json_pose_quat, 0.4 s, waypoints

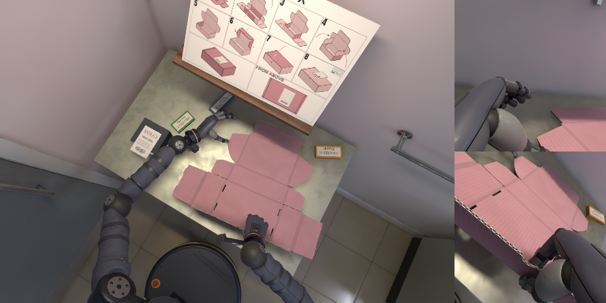R 451 28 109, -21 -7 -98, 91 36 -22, 0, tips 15 33 123, 17 47 124, 5 46 124, -12 47 122, -28 49 109. L 718 326 49, 50 -68 -53, -86 -34 -37, 84, tips 15 3 125, 21 -96 126, 4 -96 125, -12 -97 122, -27 -96 107. Base. Camera 434 114 1231, 17 13 -98, 63 -78 0
{"right": {"position": [0.451, 0.028, 0.109], "rotation": [0.069, -0.559, -0.821, 0.088], "gripper": 0.000, "thumb": [0.015, 0.033, 0.123], "index": [0.017, 0.047, 0.124], "middle": [0.005, 0.046, 0.124], "ring": [-0.012, 0.047, 0.122], "little": [-0.028, 0.049, 0.109]}, "left": {"position": [0.718, 0.326, 0.049], "rotation": [0.115, 0.671, -0.562, 0.470], "gripper": 0.084, "thumb": [0.015, 0.003, 0.125], "index": [0.021, -0.096, 0.126], "middle": [0.004, -0.096, 0.125], "ring": [-0.012, -0.097, 0.122], "little": [-0.027, -0.096, 0.107]}, "base": [0.000, 0.000, 0.000]}

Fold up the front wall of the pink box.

{"right": {"position": [0.450, 0.028, 0.102], "rotation": [0.067, -0.559, -0.822, 0.086], "thumb": [0.017, 0.052, 0.117], "index": [0.019, 0.036, 0.120], "middle": [0.005, 0.040, 0.122], "ring": [-0.012, 0.048, 0.122]}, "left": {"position": [0.707, 0.309, 0.037], "rotation": [0.119, 0.666, -0.547, 0.492], "gripper": 0.085, "ring": [-0.012, -0.096, 0.122], "little": [-0.027, -0.097, 0.106]}}
